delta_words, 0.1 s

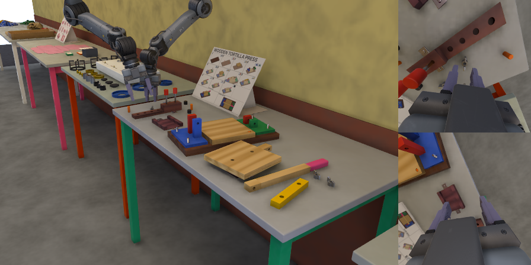R -243 431 1465, 27 96 -12, -93 22 -30, 70. L -238 525 1723, 1 100 0, -99 0 17, 31. Base. Camera 1407, 0 38 92, 100 0 0

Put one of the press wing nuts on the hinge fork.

R right 0 L right 1 down 1 tipaway 0 B500500500
